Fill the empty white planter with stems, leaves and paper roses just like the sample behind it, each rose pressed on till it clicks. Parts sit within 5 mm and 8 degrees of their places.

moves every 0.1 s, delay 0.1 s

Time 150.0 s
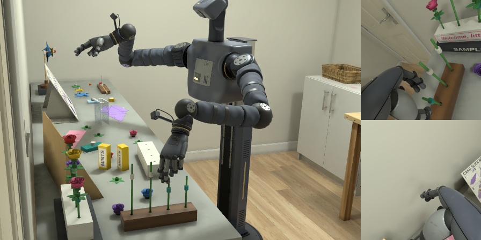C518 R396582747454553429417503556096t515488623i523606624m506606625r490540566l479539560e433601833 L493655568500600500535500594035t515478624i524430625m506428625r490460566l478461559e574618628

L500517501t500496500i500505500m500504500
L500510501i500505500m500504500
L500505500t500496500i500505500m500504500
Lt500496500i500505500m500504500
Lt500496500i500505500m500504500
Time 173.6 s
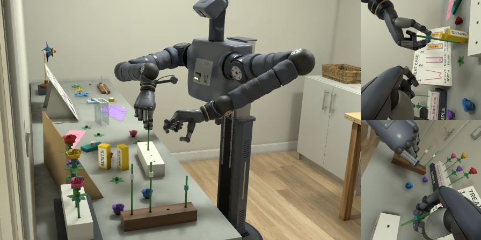C518 R472639659500600500490500401007t514534624i524555626m506556625r490540564l479539557e437604754 L496638620452573451586529459030t516484607i516422607m507456574r490460566l479461560e606564634

L503494474512489493500
L503495473513489493500
L504496472513489492500
L504495471512489492500
R501501501 L504495471512489493500e488490501
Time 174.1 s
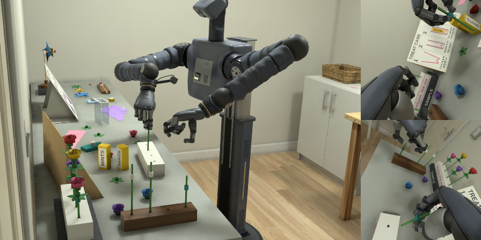C518 R472639659500600500490500401007t514534624i524555626m506556625r490540564l479539557e437604754 L500636606472589463596524484030t516484607i516422607m507456574r490460566l479461560e599553636

R507505502 L504496471513489493500e489499498
R513510502 L505497468513489493500e491504496
R516512502e502504497 L505497466513489493500e491508493
R515511502 L505498464512489492500e490513491
R509507501 L506499461512489492500e487517489
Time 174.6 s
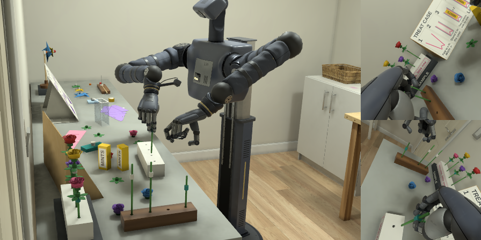C518 R477643660500600500490500401007t514534624i524555626m506556625r490540564l479539557e438606753 L503634590489598483599513509030t516484607i516422607m507456574r490460566l479461560e594556633

L506501459512490493500e482519488
L505504465510492495500e481516490
L504507475506494496500
L503504487502497498500
hold
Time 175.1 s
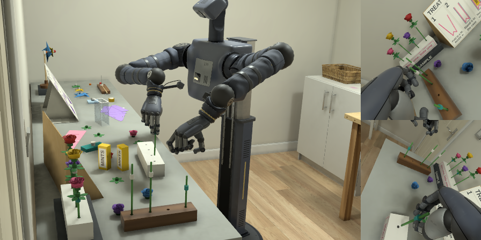C518 R478644660500600500490500401007t514534624i524555626m506556625r490540564l479539557e439606753 L507637573500600500597500524030t516484607i516422607m507456574r490460566l479461560e586563628

L500499500
L500500500500500500500
hold
hold
R498504501500500498500
